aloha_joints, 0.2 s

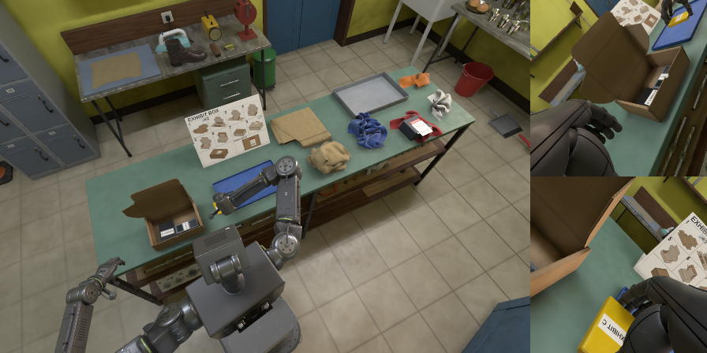R joints 101 44 -117 128 45 -73 100, 468 -133 939, 0 0 -100, 100 -7 0, 64, tips 12 1 105, 18 78 106, 3 78 105, -10 78 102, -23 76 92. L joints 51 104 -56 126 108 -41 -20, 399 349 1023, 7 -5 -100, -80 60 -9, 61, tips 12 -3 104, 18 -77 105, 3 -76 105, -10 -77 102, -23 -79 90. Torso joints 726. Base. Camera -162 18 2177, 44 -29 -85, -57 -82 -1
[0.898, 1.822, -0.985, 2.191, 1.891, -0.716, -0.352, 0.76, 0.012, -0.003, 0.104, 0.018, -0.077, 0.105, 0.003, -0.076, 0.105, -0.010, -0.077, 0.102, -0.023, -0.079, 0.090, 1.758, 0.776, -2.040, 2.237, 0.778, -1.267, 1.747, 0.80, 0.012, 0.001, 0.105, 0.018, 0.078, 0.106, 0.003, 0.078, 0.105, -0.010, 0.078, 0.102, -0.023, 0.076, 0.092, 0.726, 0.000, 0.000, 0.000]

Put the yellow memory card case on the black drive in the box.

[0.898, 1.823, -0.987, 2.191, 1.892, -0.713, -0.355, 0.76, 0.013, -0.002, 0.104, 0.018, -0.077, 0.105, 0.003, -0.077, 0.105, -0.010, -0.077, 0.102, -0.023, -0.079, 0.091, 1.831, 0.545, -2.074, 2.215, 0.853, -1.289, 1.902, 0.61, 0.012, 0.034, 0.101, 0.017, 0.060, 0.106, 0.003, 0.069, 0.104, -0.010, 0.073, 0.102, -0.023, 0.076, 0.092, 0.727, 0.000, 0.000, 0.001]
